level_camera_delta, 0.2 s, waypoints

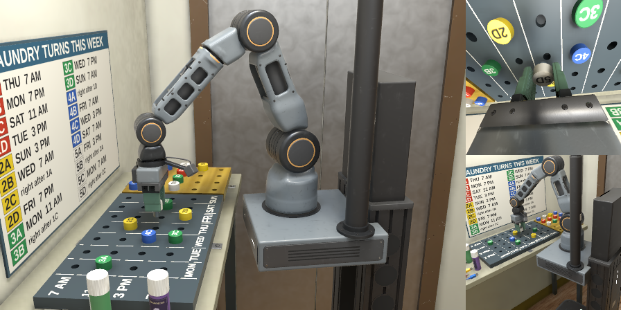R -200 453 1077, 0 100 0, -9 0 -100, 32. Base. Camera 540, 0 29 96, 100 2 0

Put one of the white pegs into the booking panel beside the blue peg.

R498505492500500500490
